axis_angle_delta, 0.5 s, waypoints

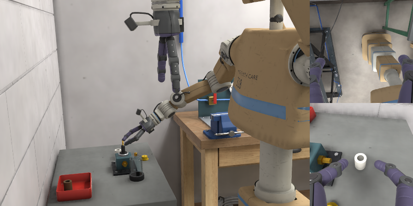R 417 -597 938, 84 6 -54, 7 -100 0, 46, tips 0 -31 146, 0 31 146. L 393 246 1334, 0 0 -100, 0 -100 0, 126, tips 0 75 146, 0 -74 147. Base. Camera 560 1031 1457, -17 -96 -21, -98 18 -4

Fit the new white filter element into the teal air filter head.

right position: 3.4 0.5 -4.9; gripper: 4.6; thumb: 0.0 0.0 0.0; index: 0.0 0.0 0.0
left position: 0.0 0.0 0.0; rotation: -0.69 -0.72 0.06 0.1
base: 0.0 0.0 0.0
